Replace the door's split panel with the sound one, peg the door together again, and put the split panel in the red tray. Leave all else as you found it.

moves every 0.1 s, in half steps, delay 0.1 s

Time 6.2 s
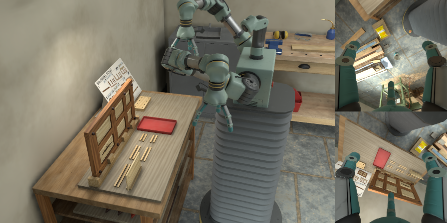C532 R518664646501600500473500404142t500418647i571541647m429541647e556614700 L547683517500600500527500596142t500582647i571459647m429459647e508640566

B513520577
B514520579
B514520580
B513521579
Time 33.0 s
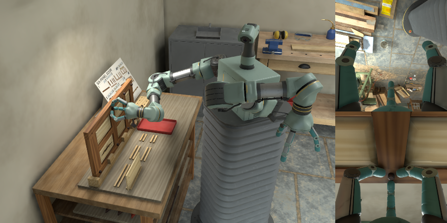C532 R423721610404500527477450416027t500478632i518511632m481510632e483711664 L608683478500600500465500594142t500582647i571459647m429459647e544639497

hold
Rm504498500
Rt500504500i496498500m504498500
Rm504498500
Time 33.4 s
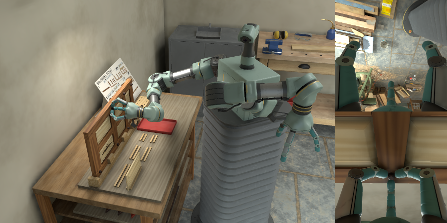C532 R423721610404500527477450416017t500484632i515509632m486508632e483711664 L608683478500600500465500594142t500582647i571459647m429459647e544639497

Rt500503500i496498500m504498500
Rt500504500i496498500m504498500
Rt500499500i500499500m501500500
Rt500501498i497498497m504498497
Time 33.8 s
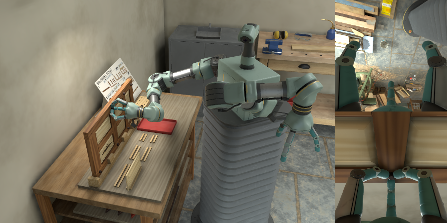C532 R423721610404500527477450416012t500486633i512507633m488507633e483711664 L608683478500600500465500594142t500582647i571459647m429459647e544639497

Rt500504496i494496494m507496494
Rt500506496i491496494m509495493
Ri492496495m508495495
R510498499
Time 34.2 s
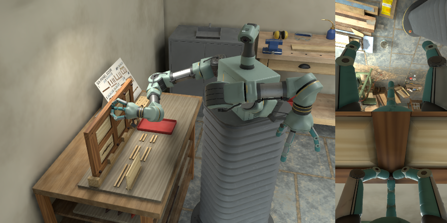C532 R423721610404500527477450416010t500487631i512506631m489506631e483711664 L608683478500600500465500594142t500582647i571459647m429459647e544639497

R523498496
R537498491m507496495
R546498492
R547502502499500496500
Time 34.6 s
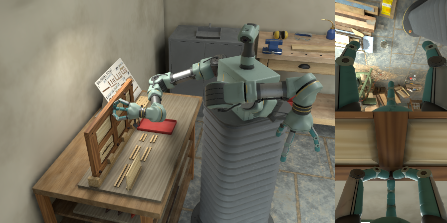C532 R427721609404500526477450416010t500487631i512506631m489506632e484716663 L608683478500600500465500594142t500582647i571459647m429459647e544639497

R542510522496500490500
R539522551494500484500e518522545
R538536584493500477500e524516577
R538544608492500472500e530506601
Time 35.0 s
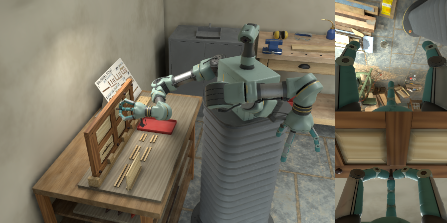C532 R434725615404509526473450418010t500487631i512506631m489506632e488721670 L608683477500600500465500594142t500582647i571459647m429459647e544639497

R537550622492500470500e535494617
R536550627492500470500e538476623
R536552627491502468500e542460628
R536552627491502468500e546446627
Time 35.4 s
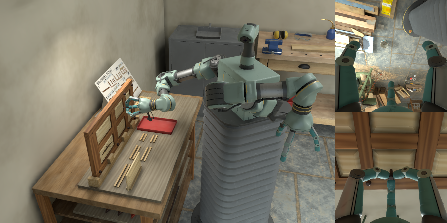C532 R440734636407527525465452420010t500487631i512506631m489506632e495718691 L608683478500600500465500594142t500582647i571459647m429459647e544639497

R536552627491502468500
R536552627492500467500
R536552627491500465500
R536550627491500465500
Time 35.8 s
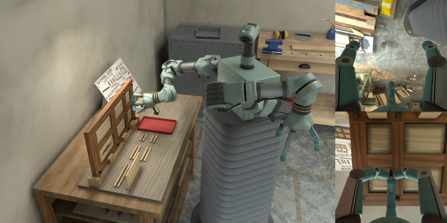C532 R447744657414545524455455423010t500487631i512506631m489506632e505707712 L608683478500600500465500594142t500582647i571459647m429459647e544640497

R536552627491500465500
R538552626491500468500
R535552626491500468500
R532552626491500465500
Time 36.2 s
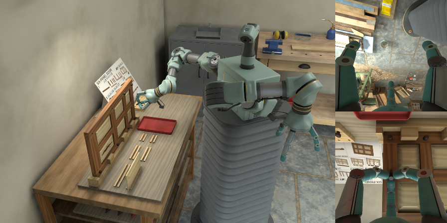C532 R453754679424562521447461425010t500487631i512506631m489506632e521694728 L608683478500600500465500594142t500582647i571459647m429459647e544640497

R528550627490500461500
R521548622489500457500
R512540614486500454500
R500534603486500454500m506495495
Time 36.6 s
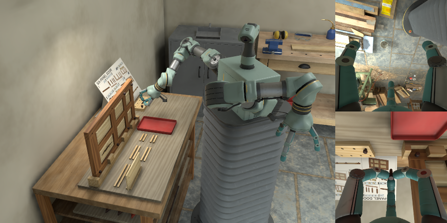C532 R457763700442579517438471427010t500487631i512506631m489506632e533683736 L608683478500600500465500594142t500582647i571459647m429459647e544640497

R492528594485500452500
R487524588486498454500
R487524586486498454500
R487524583486498454500
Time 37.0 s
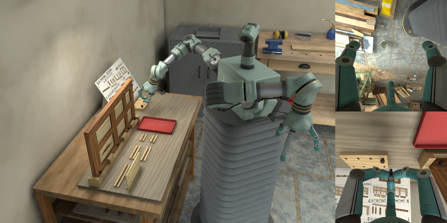C532 R456769716466593510432483429010t500487631i511506631m489506632e534682736 L608683478500600500465500594142t500582647i571459647m429459647e544640497

R487524580486500454500
R489528570487500458500
R491534560489500462500
R494538545491498471500
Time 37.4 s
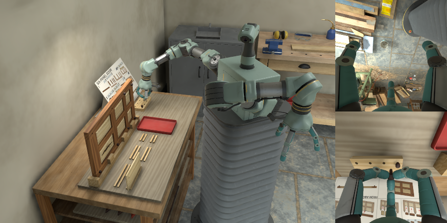C532 R454774729490599503429495430010t500487631i511506631m489506632e525689732 L608683478500600500465500594142t500582647i571459647m429459647e544640497

R496538530494500478500
R497528515498500489500e464528473
R501516507500500494500e477512483
hold
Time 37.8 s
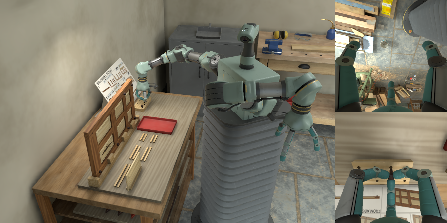C532 R454780733500600500429500430010t500487631i511506631m489506632e519694727 L608683478500600500465500594142t500582647i571459647m429459647e544640497

hold
hold
hold
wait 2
R503494497
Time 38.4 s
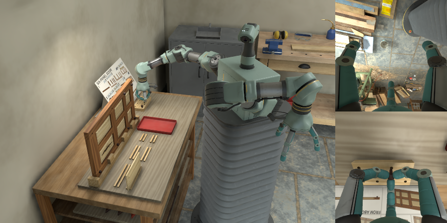C532 R454781733500600500429500430010t500487631i511506631m489506632e519694727 L608683478500600500465500594142t500582647i571459647m429459647e544640497

R502494496
hold
hold
hold
hold
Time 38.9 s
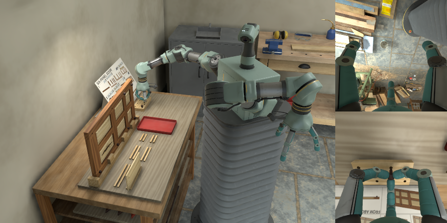C532 R454780733500600500429500430010t500487631i511506631m489506632e519694727 L608683478500600500465500594142t500582647i571459647m429459647e544640497

R502498499
R502502499
R502508499
R502510499
R503512497
R503510497
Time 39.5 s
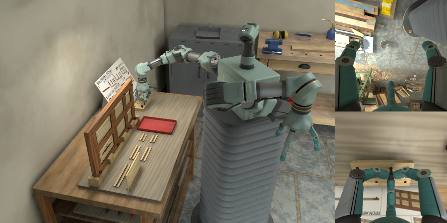C532 R453782733500600500429500430010t500487631i511506631m489506632e518695726 L608683478500600500465500594142t500582647i571459647m429459647e544640497

R504510499
R503510500
R503512500
R502512499
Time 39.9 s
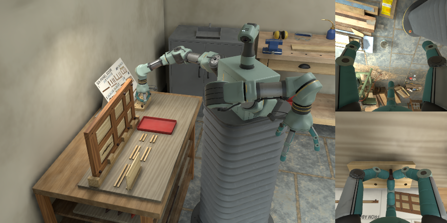C532 R453785733500600500429500430010t500487631i511506631m489506632e517696726 L608683478500600500465500594142t500582647i571459647m429459647e544640497

R503510497
hold
hold
hold
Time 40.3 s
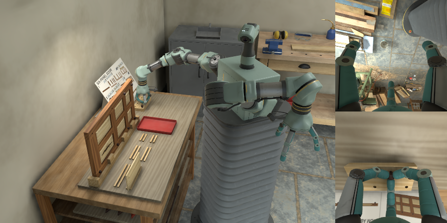C532 R453787732500600500429500430010t500487631i511506631m489506632e517697725 L608683478500600500465500594142t500582647i571459647m429459647e544640497

hold
Rt500503498i496498497m504497497
Rt500501500i499500500m501499500
Rt500499500i501501500m499501500
Rt500497500i502501500m498501500
Rt500496499i503502499m497502499
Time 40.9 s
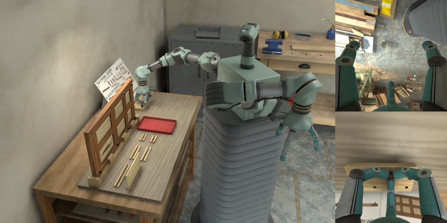C532 R453787732500600500429500430013t500485632i512507632m488506632e517697725 L608683478500600500465500594142t500582647i571459647m429459647e544640497

Rt500493500i506503500m494504500
hold
Ri504502501
Rt500499501
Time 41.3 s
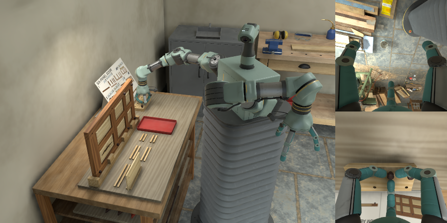C532 R453787732500600500429500430025t500479632i518510632m483510632e517697725 L608683478500600500465500594142t500582647i571459647m429459647e544640497

Ri501501501
hold
Rm499501500
R503498500
hold
R502490499
R502472499
R503450495501500504500
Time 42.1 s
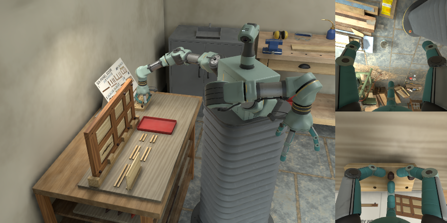C532 R453786732500600500429500430028t500478633i519511633m481511632e517697725 L608683478500600500465500594142t500582647i571459647m429459647e544640497

R508428482502500511500
R514420467506500522500
R518430445509500532500
R519448428511500541500
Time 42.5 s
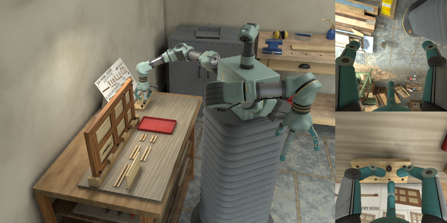C532 R454776729492600502429496430028t500478633i519511633m481511632e525688732 L608683478500600500465500594142t500582647i571459647m429459647e544640497

R519460418512500545500
R518466413511500546500
R518468411509500547500
R518468411509500547500
